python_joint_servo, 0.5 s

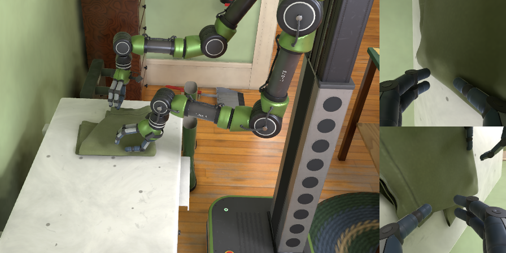R joints -6 26 70 3 -94 -69, 645 -63 921, 17 66 -73, 18 71 68, 35, tips 0 -26 145, 12 25 146, -12 25 146. L joints -13 0 96 -4 -82 15, 591 138 891, 81 2 -59, -59 -1 -81, 36, tips 0 25 145, 12 -28 147, -12 -28 147. Torso joints 717. Base. Camera 393 1362 1929, -2 -79 -61, -100 0 4
right.servo_j([-0.110, 0.451, 1.216, 0.053, -1.648, -1.206])
right.gripper.move(0.035)
right.move_thumb(0.000, -0.026, 0.145)
right.move_index(0.012, 0.025, 0.146)
right.move_middle(-0.012, 0.025, 0.146)
left.servo_j([-0.231, -0.005, 1.672, -0.068, -1.428, 0.255])
left.gripper.move(0.036)
left.move_thumb(0.000, 0.025, 0.145)
left.move_index(0.012, -0.028, 0.147)
left.move_middle(-0.012, -0.028, 0.147)
torso.move(0.717)
base.move(0.000, 0.000, 0.000)

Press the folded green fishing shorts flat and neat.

right.servo_j([-0.082, 0.331, 1.396, 0.141, -1.701, -1.349])
right.move_index(0.012, 0.026, 0.146)
left.servo_j([-0.231, -0.006, 1.680, -0.067, -1.432, 0.254])
left.gripper.move(0.045)
left.move_thumb(0.000, 0.034, 0.147)
